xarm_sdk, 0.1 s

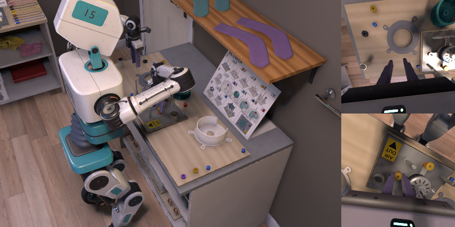R 370 5 860, 0 0 -100, -31 95 0, 24. L 380 330 946, 0 0 -100, 6 -100 0, 37. Base. Camera -227 -1247 2142, 34 64 -69, 89 -46 0
right.set_servo_cartesian([370.3, 5.4, 860.4, 179.9, 0.2, -162.1])
right.set_gripper_position(161)
left.set_servo_cartesian([379.8, 330.0, 945.8, 179.9, -0.2, 3.2])
left.set_gripper_position(245)
base.move(0.0, 0.0, 0.0)

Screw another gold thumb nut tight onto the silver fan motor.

right.set_servo_cartesian([369.8, 4.5, 860.4, 179.9, 0.2, -188.6])
right.set_gripper_position(1)
left.set_servo_cartesian([379.8, 329.6, 945.9, 179.9, -0.2, 3.2])
base.move(-0.3, 0.0, 0.0)
